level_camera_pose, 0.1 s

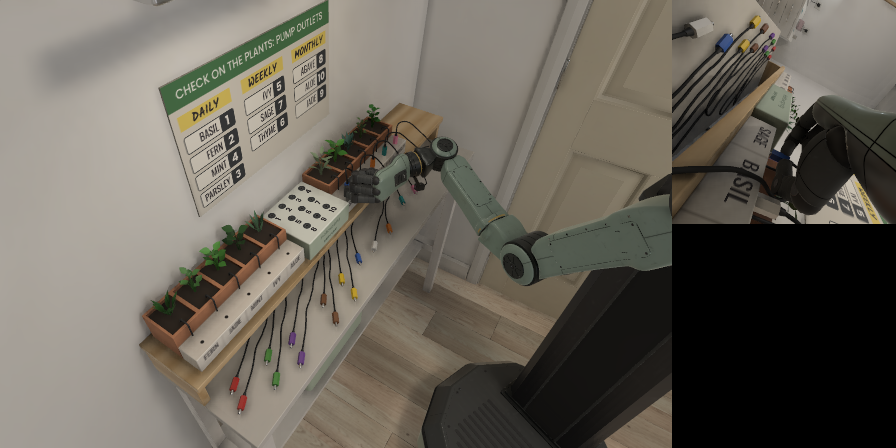R 25 722 838, -95 17 26, -27 -7 -96, 0, tips 21 42 128, 24 67 132, 8 54 76, -13 52 67. Base. Camera 884, 0 72 70, 100 0 0
R506680460405517526473493404000t500500500i500500500m500500500r500500500 B500500500

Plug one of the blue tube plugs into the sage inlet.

R506682460405518526473493404000t504519490i504481488
